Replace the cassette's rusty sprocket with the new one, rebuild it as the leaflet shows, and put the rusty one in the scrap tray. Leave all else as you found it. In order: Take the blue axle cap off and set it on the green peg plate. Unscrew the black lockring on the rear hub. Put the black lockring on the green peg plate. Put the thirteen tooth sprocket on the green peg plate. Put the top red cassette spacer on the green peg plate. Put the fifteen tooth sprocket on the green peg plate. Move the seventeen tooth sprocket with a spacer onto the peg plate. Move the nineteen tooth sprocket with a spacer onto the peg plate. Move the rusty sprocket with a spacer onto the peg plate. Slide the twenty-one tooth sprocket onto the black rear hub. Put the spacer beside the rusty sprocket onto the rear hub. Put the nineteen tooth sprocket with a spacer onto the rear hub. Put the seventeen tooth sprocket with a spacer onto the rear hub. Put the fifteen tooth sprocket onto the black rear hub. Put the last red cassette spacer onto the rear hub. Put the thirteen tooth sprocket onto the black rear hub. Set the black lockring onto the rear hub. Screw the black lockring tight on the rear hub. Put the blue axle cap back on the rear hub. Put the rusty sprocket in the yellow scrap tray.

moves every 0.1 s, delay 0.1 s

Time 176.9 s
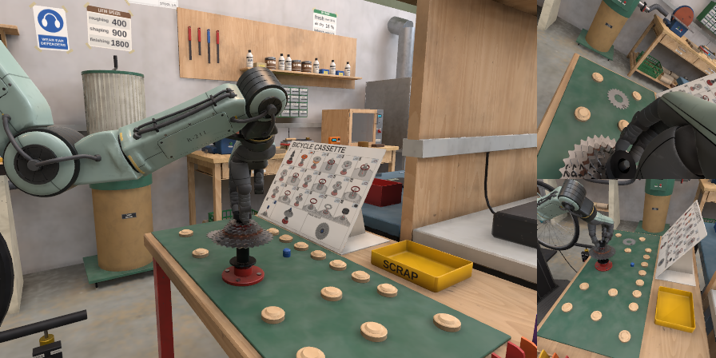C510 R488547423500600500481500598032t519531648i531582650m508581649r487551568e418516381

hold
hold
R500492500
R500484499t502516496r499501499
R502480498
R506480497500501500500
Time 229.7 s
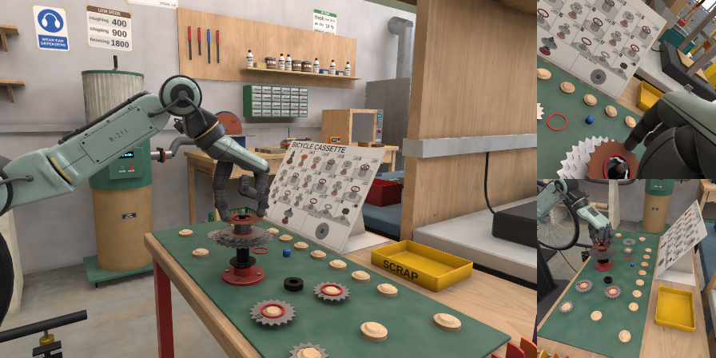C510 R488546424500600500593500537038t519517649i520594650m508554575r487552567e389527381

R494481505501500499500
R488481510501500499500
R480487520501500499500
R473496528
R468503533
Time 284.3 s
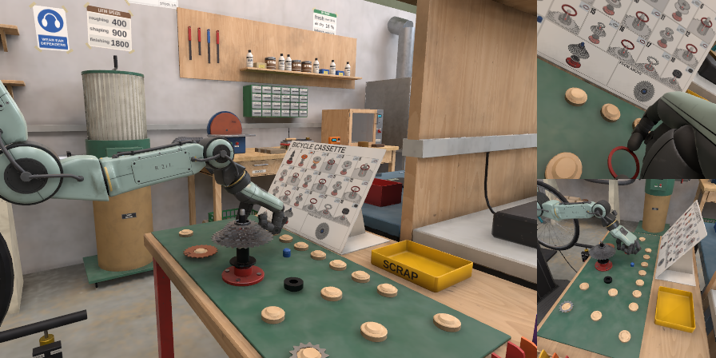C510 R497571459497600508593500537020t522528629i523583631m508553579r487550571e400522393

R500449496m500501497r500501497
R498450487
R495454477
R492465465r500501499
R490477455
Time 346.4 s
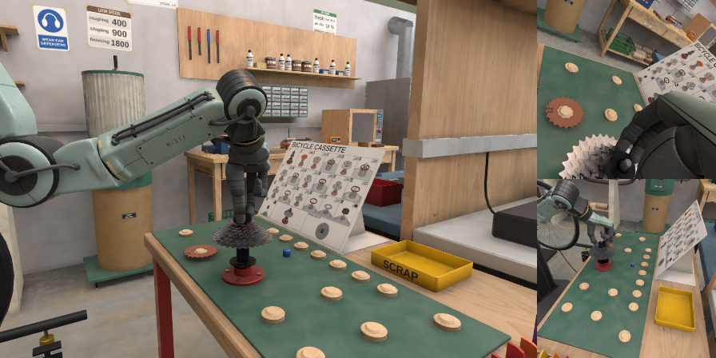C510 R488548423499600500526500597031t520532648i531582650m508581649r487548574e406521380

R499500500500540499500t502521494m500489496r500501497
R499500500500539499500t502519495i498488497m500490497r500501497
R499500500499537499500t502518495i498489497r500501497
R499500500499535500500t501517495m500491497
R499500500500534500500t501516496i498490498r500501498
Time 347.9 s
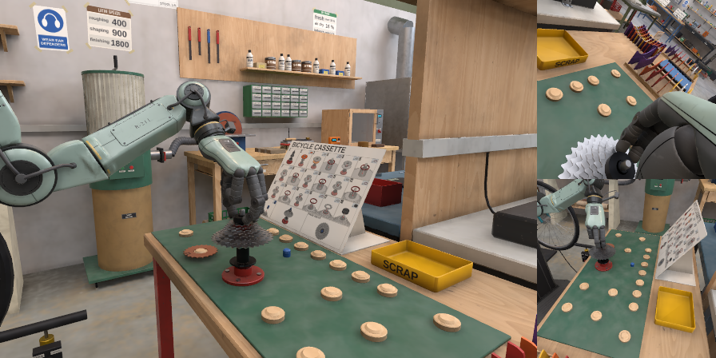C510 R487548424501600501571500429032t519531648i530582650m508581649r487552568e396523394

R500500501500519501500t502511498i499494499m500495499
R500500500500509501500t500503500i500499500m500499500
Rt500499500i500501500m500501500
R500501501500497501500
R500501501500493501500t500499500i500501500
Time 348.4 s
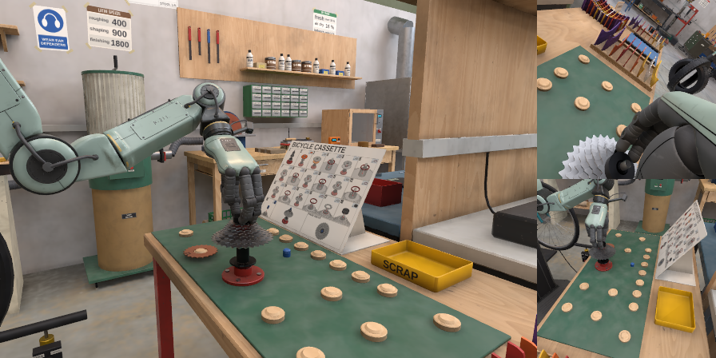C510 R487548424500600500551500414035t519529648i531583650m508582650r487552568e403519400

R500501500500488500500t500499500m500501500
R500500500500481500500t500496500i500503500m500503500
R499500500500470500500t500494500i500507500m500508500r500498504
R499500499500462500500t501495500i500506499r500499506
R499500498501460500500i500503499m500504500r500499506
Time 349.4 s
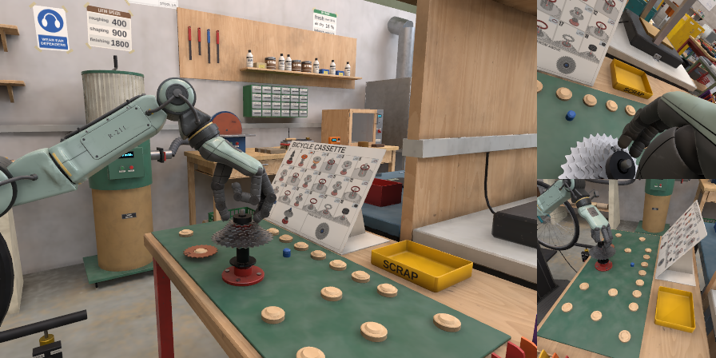C510 R487549424499600499599501516048t519523648i531590650m508590650r487549579e387527382

R501500499501466500500r500500501
R501500499501466500500
R501500499501466500500
R501500500501465500500
R500500500500463500500
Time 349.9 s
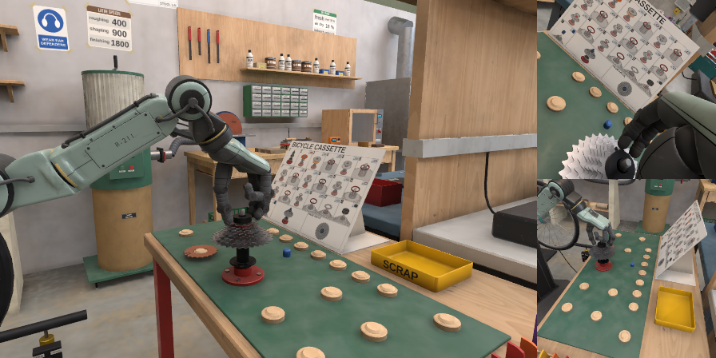C510 R488549423501600500567500574048t519523648i531589650m508590650r487549580e394526380

R500500500500461501500
R501500500500458501500
R502500499500457501500
R501500500500457501500
R501499500500461502500
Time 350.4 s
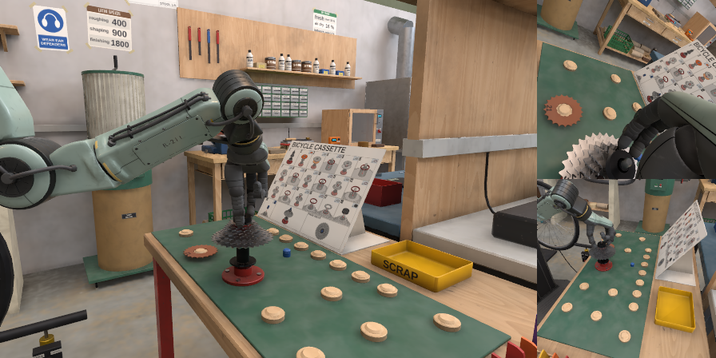C510 R488549423501600500493500600048t519523648i531589650m508589650r487549580e414518381

R500499501500472502500
R500499501500482501500t500502500i500498500m500497500
R499499500500491500500t500506500i500495500m500494500
Rt500509500i500492500m500491500
Rt500510500i500490500m500490500
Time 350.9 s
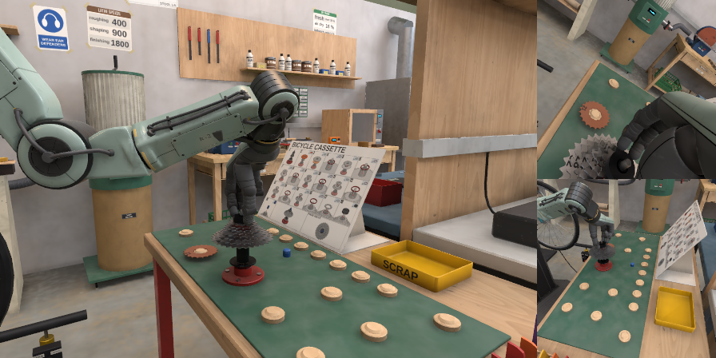C510 R488548424501600500463500593037t520528648i531584650m508584650r487549580e422513383

Rt500502500i500501500m500499500
Rt501508498i499498499m499496498r500500498
R501501499t502520495i499492498m499491496r500500496
R500501499500503501500t503527491i499487496m499486494
R500500500500511500500r500500497
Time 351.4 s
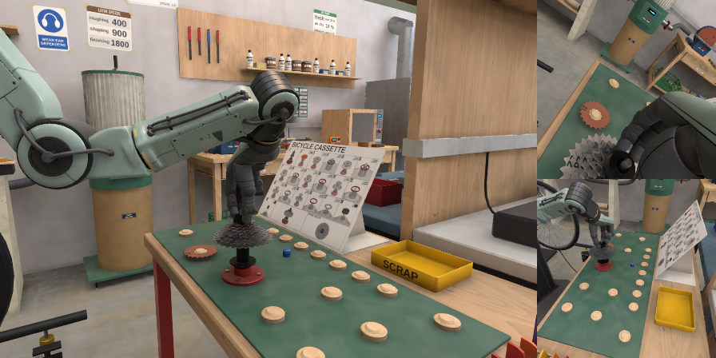C510 R488549423500600500465500594031t520532648i531582649m508582650r487549576e422513382

R500500500500521500500t502527491i498485496m500484494r500500497
R499500500500533500500t502522494i498488497m500487496r500500497
R499500500500541500500t501519495i498489498m500488497r500500497
R499500500500542500500t502523493i498488497m500487496r500501497
R499500500500541499500t503527492i498486497m500485495r500501497
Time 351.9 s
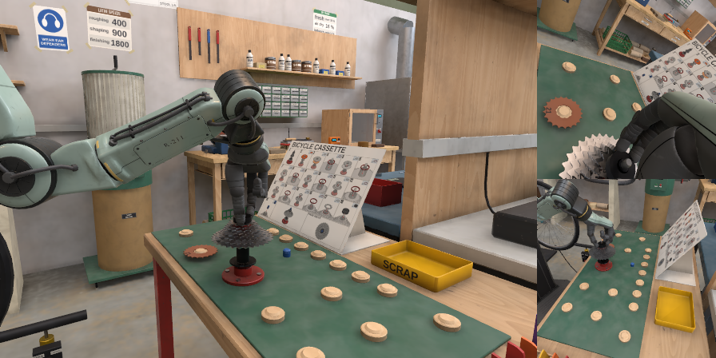C510 R488549423499600500527500596031t519532648i531582649m508581650r487549572e406522380

R500500500500540499500r500501497
R500500500500538499500r500501497
R499500500499531499500t504528491i497486496
R500500500499522500500
R500500500500512500500
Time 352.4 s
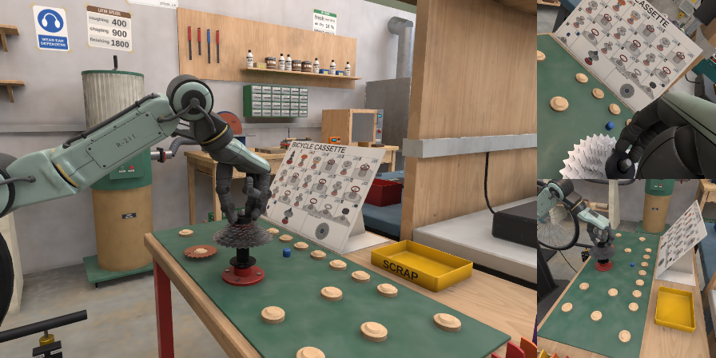C510 R488549424500600500579500561030t518532648i531581650m508581650r487551568e391526380

hold
hold
R500500500500509500500
R500500500500518500500
R500500500500525500500
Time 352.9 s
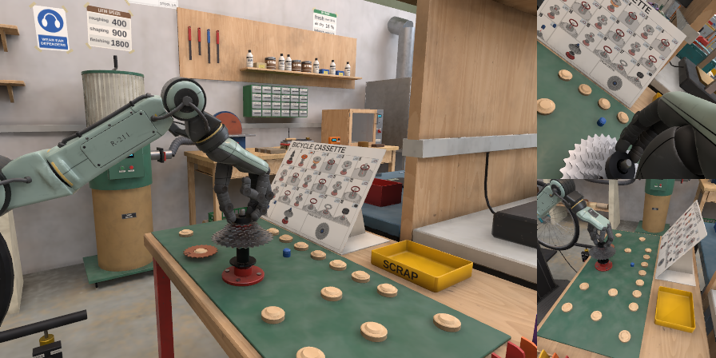C510 R488549424500600500588500547030t519532648i531581650m508581650r487551568e389527380

R500500500500531500500
R500500500499534500500
R500500500499535500500
R500500500500534500500t507528491r500501500
R500500500500529500500
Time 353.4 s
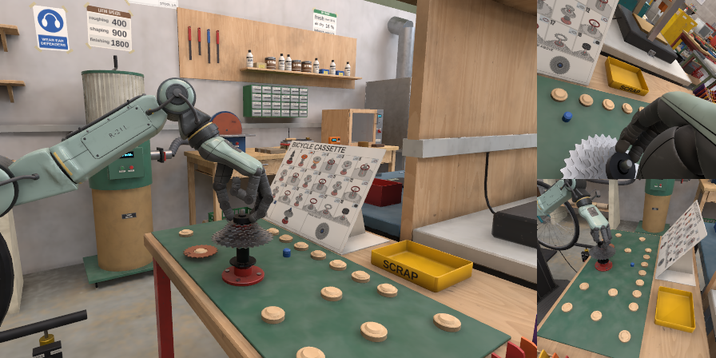C510 R487549424500600501599500485030t515532648i531580649m509581650r487551568e388526385

R500500499499523500500
R500500499499514500500
Rt511528491
hold
Rt514528491m499484494
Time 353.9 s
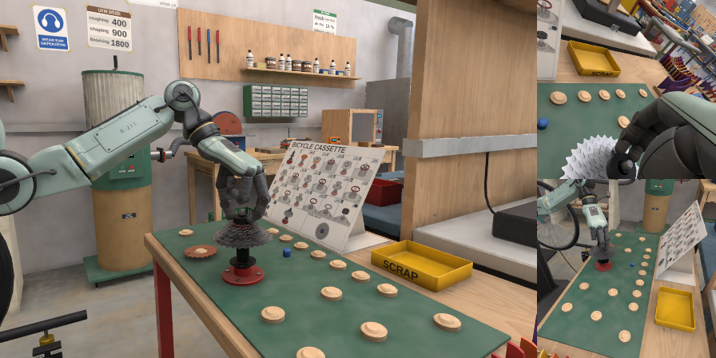C510 R488549424500600500593500464030t514532648i532580649m509582650r487552568e391525388

R499500498500502500500
R499500499500510500500
R500500499500519501500
R500500499500523501500t514528491
R499500498500522500500
R499501497500515500500t517528491m498482493
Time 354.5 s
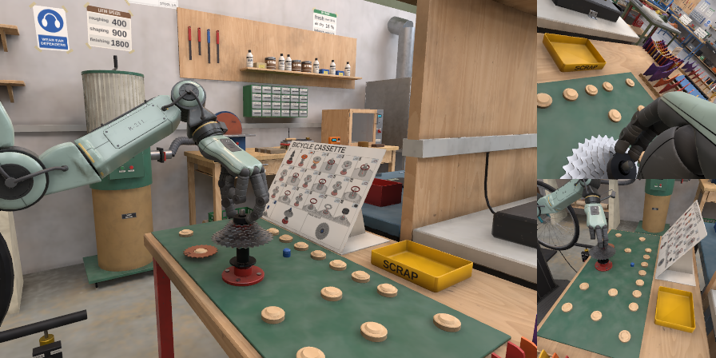C510 R488548425500600500581500442030t513532647i532580649m509583650r487552568e396523393

R499501499500507500500
Rt517528491m499487495
hold
R501501502500502501500
R501501502500509501500t517527491i496486496
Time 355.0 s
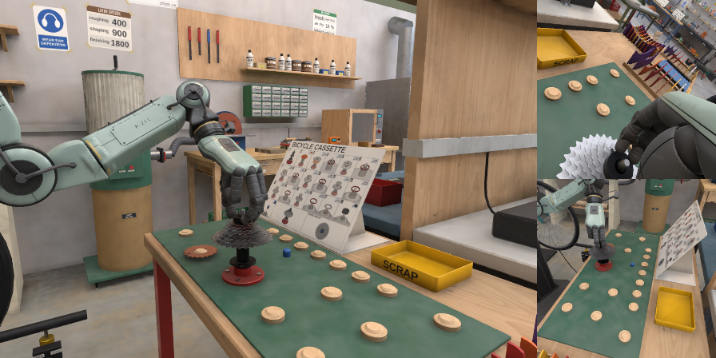C510 R487548424500600500576500435029t516532648i532581649m508579649r487552568e396523394

R501502502500517500500
R501502502500520500500
R500503501500520501500
R500504500500514501500t510522493i498487496m499487495
Rt496513496i500493498m500490496
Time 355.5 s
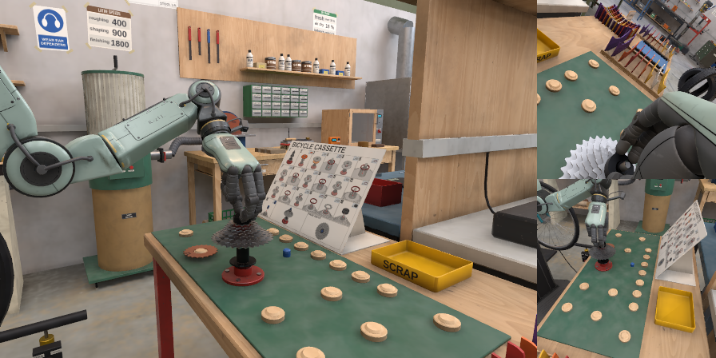C510 R488547424501600501553500415020t526539646i530577649m508580649r487552568e403519399

hold
Rt496516495i500495499m500490496r500500501
R501501501500500500500
Rt497518494i499494499m499489496
hold
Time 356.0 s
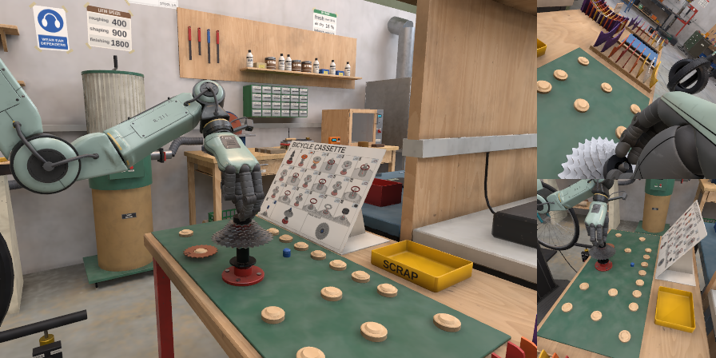C510 R488547424502600500550499414020t525538647i530575648m508579649r487552568e403519400

R500501500t498520493i499494498m500488495r500500499
R500500500500500500500
hold
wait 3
R499503500500499501500t497517495i499495499m500490496r500500501
R499506500500499502500t496504498i500503500m500498498r500498505
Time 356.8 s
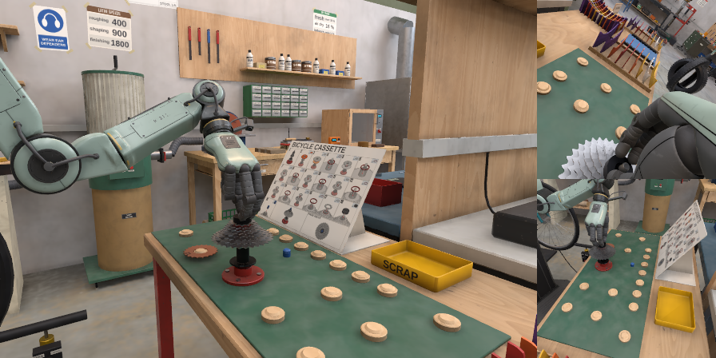C510 R488547424502600500550499414020t525538647i530575648m508579649r487552568e403519400

R499507500500497502500t495490501i501512502m500507500r500497508
R498507500499494501500t494484502i501514502m500510501r500499507
R499507499499487501500t494481502i501516502m500511501r500499507
R500505499500480501500t496485501i501511501m500505501
R500499499501470500500t499496500i500502500
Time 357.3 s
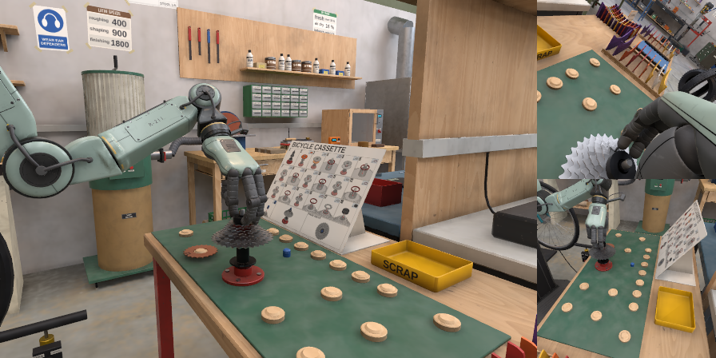C510 R488549424500600500566500425052t519520649i531592650m508590650r487548579e399521397

R499499499500462500500t500502500i500498500
R498500499500460499500
R500500499501461499500t501502500
R501500499501463500500
R501500499501464500500
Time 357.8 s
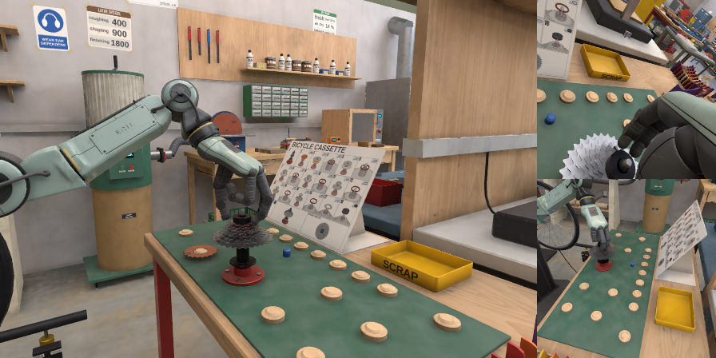C510 R487549424499600499599501489049t519522649i531590650m508590650r487548579e389526385

R500499500501466499500
R500499500501472499500
R500500499501479500500t500502500i500498500m500497500
R500500500500488500500t500505500i500495500m500494500
R500500500500496500500t500508500i500492500m500491500
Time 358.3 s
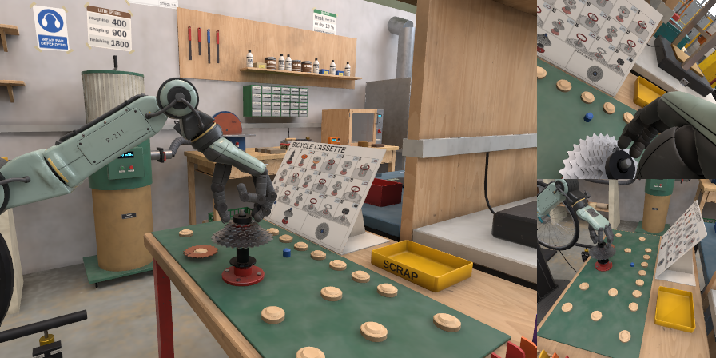C510 R487549423500600500594500534046t520523649i531589650m508588650r487548579e388527381

Rt500510500i500490500m500490500
Rt500499500i500501500m500499499
Rt500503499i499500499m500497498r500500499
Rt500505498m500497498r500500497
Rt501509498i499494499m500494498r500500497
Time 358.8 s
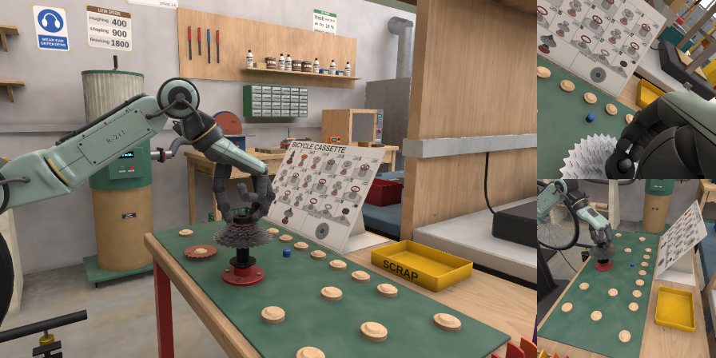C510 R487549423500600500594500535035t520529648i530584650m508583650r487548579e388527381

Rt501509498m500493498r500500497
R500500500500507500500i500493499r500501497
R500500500500517500500t501510498
R499500500500523500500t501512498m500494499r500501498
R499500500500525500500t503512498i499494499m500493498
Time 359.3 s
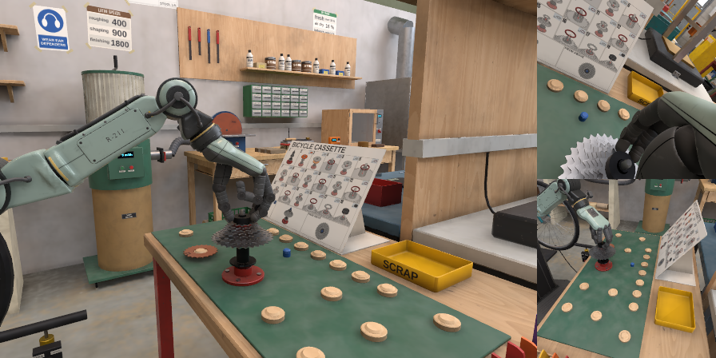C510 R487549424500600500599500514031t516531648i532581650m508582650r487550574e387527382

R500500500500518500500t506513498i498493499m499492498r500500499
R500500499500508500500t508514497m499491497r500500499
Rt510515497i498492498m499491497
Rt510516496m500491497r500500499
Rt509519496i498489497m500490497r500500499
R500500501499506500500
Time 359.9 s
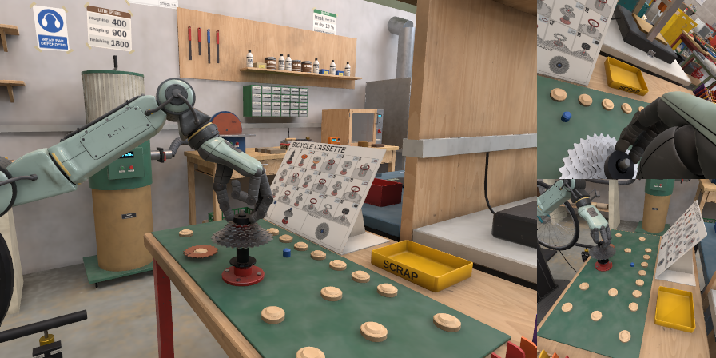C510 R488549423500600501600500498030t516532648i531582650m508580649r487550572e387527383

R500500502500516500500t510521495i498488497m500489497r500501499
R499500502500522500500
R500500502500523500500t512523494i497487497m499489496r500501498
R500500502500517500500t515523493i497486496m499488495
R500500502499508500500t518524493
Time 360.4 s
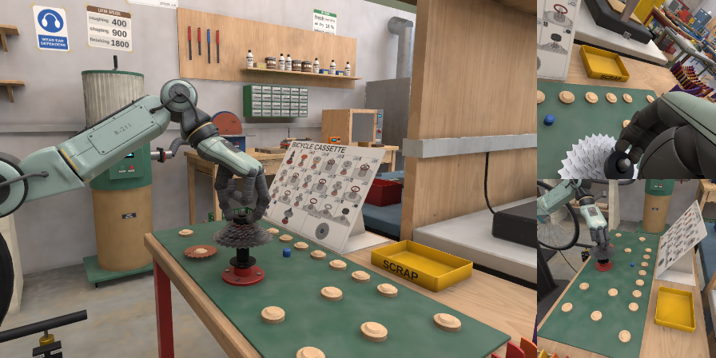C510 R487549423500600501595500468028t511533647i532581650m508579650r487551570e390526387

Rt520525493i497486496m499487495r500500499
Rt521526492i496485496r500500499
Rt517526492i497486496m499488495r500501498
Rt510512498i498493498m500494498r500500499
Rt500499500i500499500m501500500r500500501
Ri500501500m501500500
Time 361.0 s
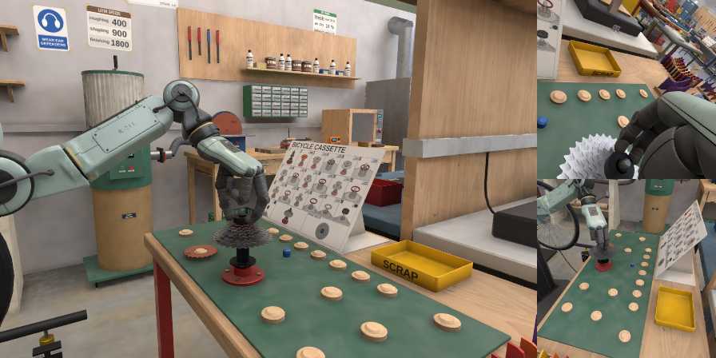C510 R487549423500600500594499465028t510533647i533581650m508580650r487551568e391526388

Rt501499500m500501500
R499496501t502499500i500501500
R500489501t502499500i499502500m500501500
R502482503t502495500i499505499m500505499r500499501
R505479505t507495502i499504500m500504500r500497508
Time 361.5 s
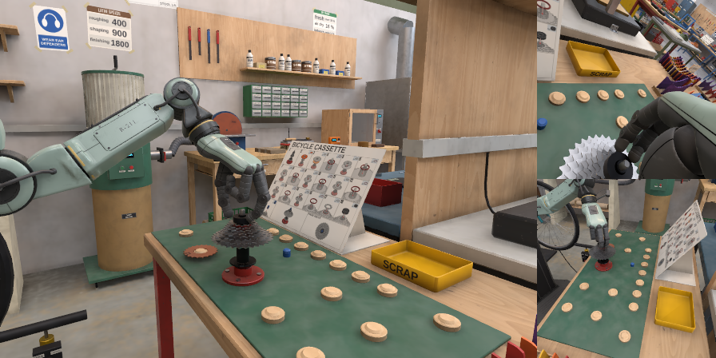C510 R488545424500600500593499464033t510531647i532584650m508582650r487551569e393525389

R511482512t509502501i498497500m500498500r500497510
R519490521500499501500t507510499i498492499m500492499r500499506
R525498529t503503500i499498500m500498500r500500503
R530504534500499500500i500501500m501500500
R531512535i501501501m500502501
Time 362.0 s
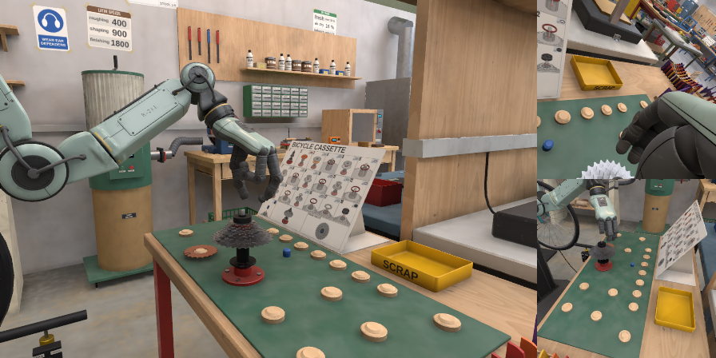C510 R495539433499600500594500465028t519534648i530581649m508580649r487548578e402520397

R529520533501499499500
R524529529501498499500i500499500
R519537523
R514542516501499499500
R508543510501499499500
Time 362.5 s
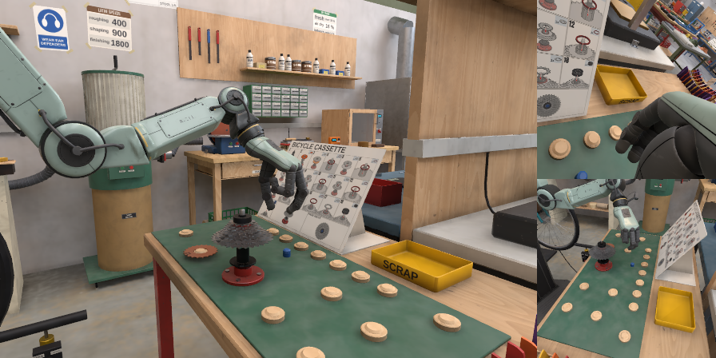C510 R511555451499600499594501467032t519531648i531582650m508582650r487548579e414512407

R504539505
R501533501501499499500
R499524499
R499517499
R500510499
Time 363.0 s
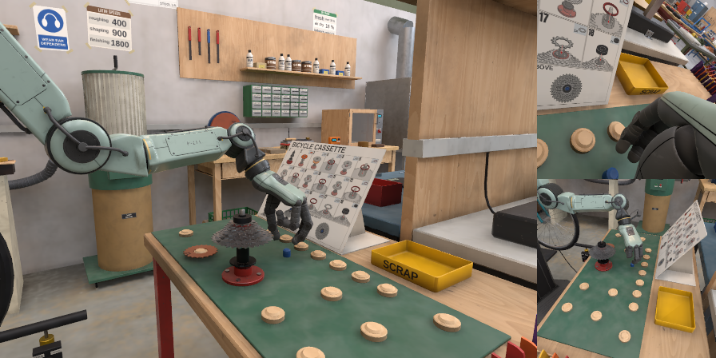C510 R513573453499600500595501468032t519531648i531582650m508582650r487548579e414512407

hold
hold
R499500500
R499506499
R499511498
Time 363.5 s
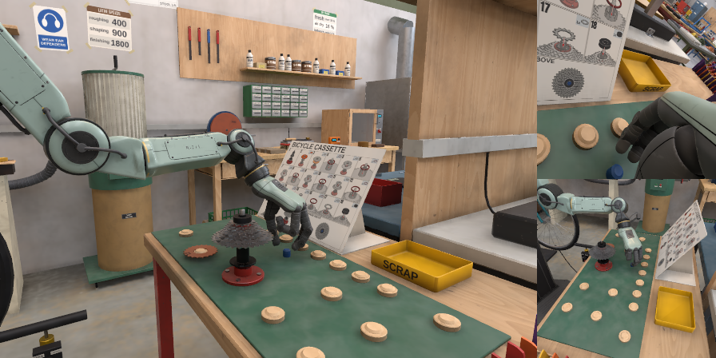C510 R512575452500600500595500468032t519531648i531582650m508582650r487548579e413512407

R500511498
R500509499t500501500i500499500m500497499
R500505500t500504500i500496500m500494499
Ri500496500m500495500
Rt500504500i500496500m500496500
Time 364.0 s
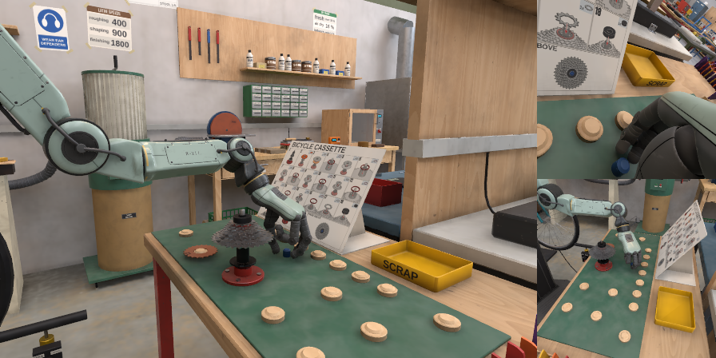C510 R512579452499600500595501468027t519533648i531579650m508578649r487548579e413512407

Rt500504500i500495500m500496500
Rm500495500
Rt500504500i500495500m500496500
Rt500504500i500495500m500495500
Rt500504500i500495500m500495500
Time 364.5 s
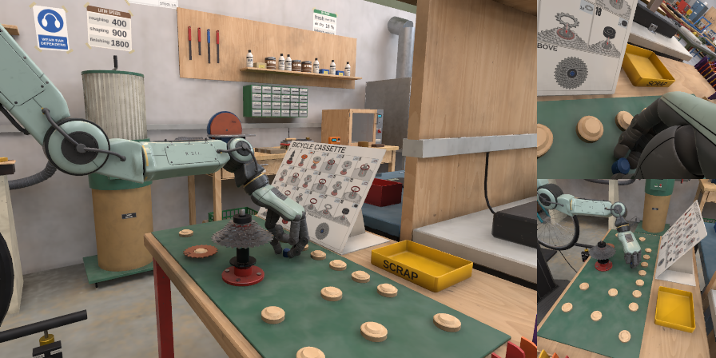C510 R512579452499600500595501468014t520539649i531572650m508571650r487548579e413512407

Rt500499500i500499500m500495500
Rt501507498i499497499m500498499r500500499
Rt502516495i499494498m500495497r500500497
Rt501517495i499494498r500500496
Rt501514496i499493498m500495497r500500496
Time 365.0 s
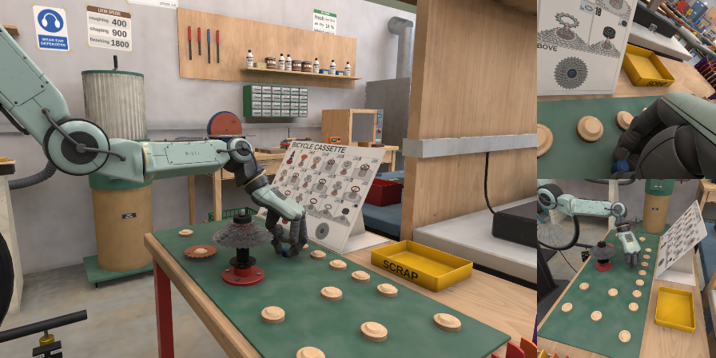C510 R512579452499600500595501468010t520540648i531570650m508569650r487548578e413512407

Rt501515496i498492497m499493497r500500497
R500499500i498491497r500500497
R500495500500499499500t501515495r500501497
R500489500t502516495m500493497r500501497
R500482500500496500500r500501497
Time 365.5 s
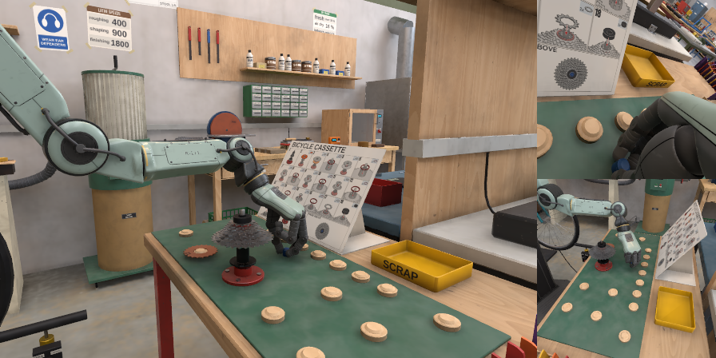C510 R512578452500600500595500469009t519542648i531570650m507568650r487549572e413513406

R500475499500493500500m500492496r500501497
R499467498500490499500t502517494i498490496
R498459498500487499500t502518494r500501498
R494454494500485499500t502520493i498489496m500491496r500502499
R490455488500485499500
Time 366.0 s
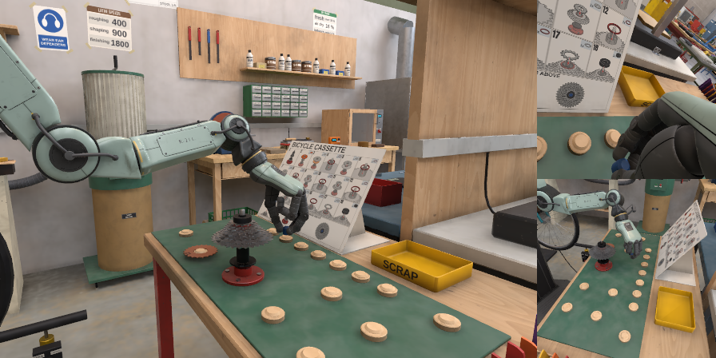C510 R512560451502600500599498487008t519542648i531570650m508568649r487551568e409516401

R484459481500485499500
R479465475500484500500
R474474470500484500500
R471483466500485500500
R470491466500486500500
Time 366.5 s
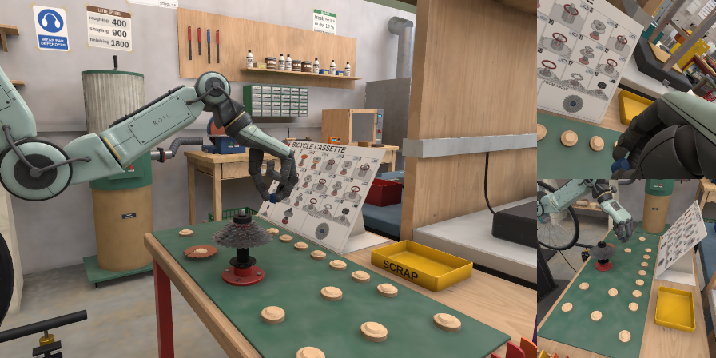C510 R500540438505600502598495517008t519542648i531570650m508568649r487552568e399523390

R473496469500488500500
R478500474499490500500
R483502480499492500500
R490506488500495501500
R495508494
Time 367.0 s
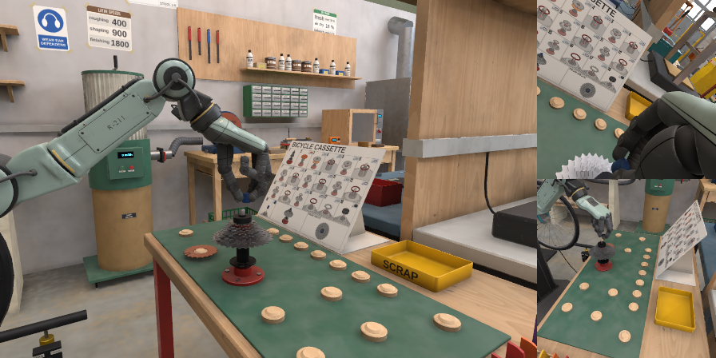C510 R488539424506600502593493536008t520542648i531570650m508568649r487552568e388527381

hold
R500502500
hold
hold
hold
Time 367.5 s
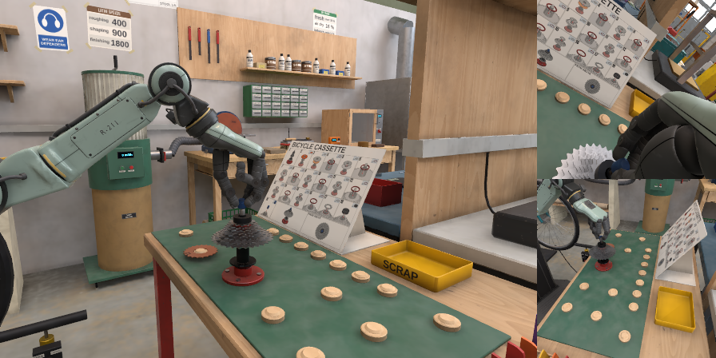C510 R487541423505600502593494537008t520542648i531570650m508568649r487552568e387527380

R500503499t503526490i497486495m499488494
R500507499t504527489i497485494m499487493
R500509500t504528489i497484494m499486493
R500509500
R500508500
R500507500
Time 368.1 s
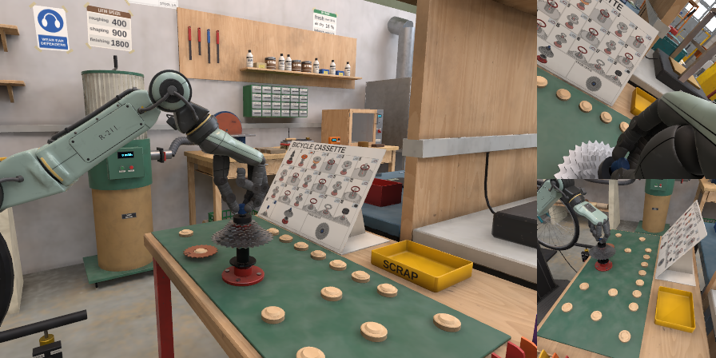C510 R487544423505600502593494537007t520542648i532569650m509568649r487552568e386527380

R500508500
R500510500
hold
hold
R499506500
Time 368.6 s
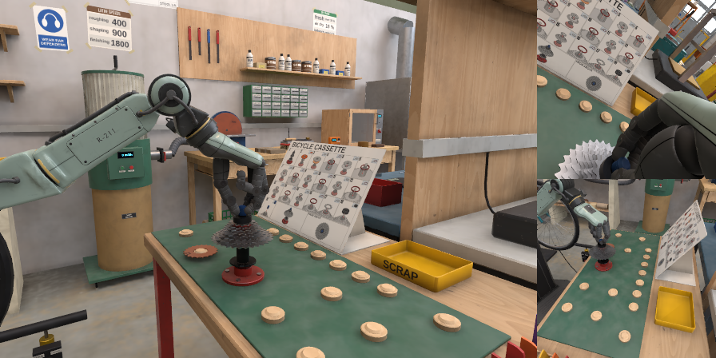C510 R487545423506600503593493537007t520542648i532569650m509567649r487552568e385527380

R499503500
R500500500
R499498500
R499498500
hold
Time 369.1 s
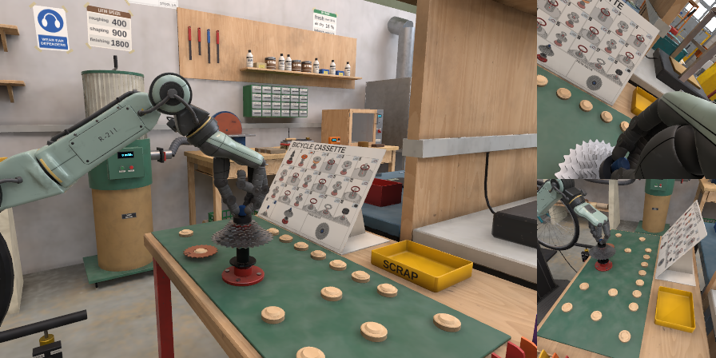C510 R487545423505600502593494537007t520543648i532569650m509568649r487552568e386527380

hold
Rt502514495i498492497m499493497
Rt500499500i500499500m500499500
Ri500501500m500501500
R500498500
R500495500t500500499i500501500m500501500
R500491500
R499490500t500496499i500505499m500505499r500500501
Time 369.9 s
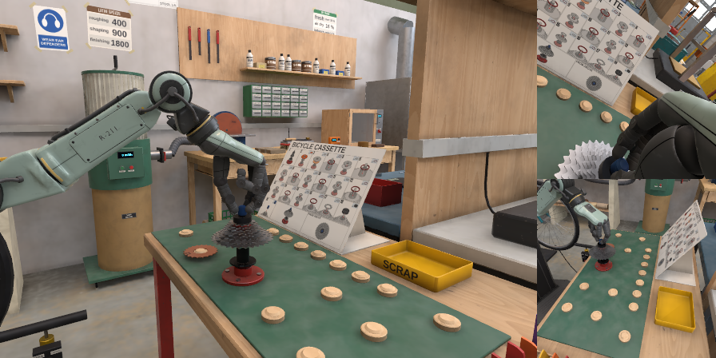C510 R487544423505600502593494537012t520540648i532572650m509570650r487552568e386527380

R499492500t500492500i499508499m500509499r500498505
Rt500492501i499508500m500509500r500497508
R501499500r500497508
Rr500499506
hold
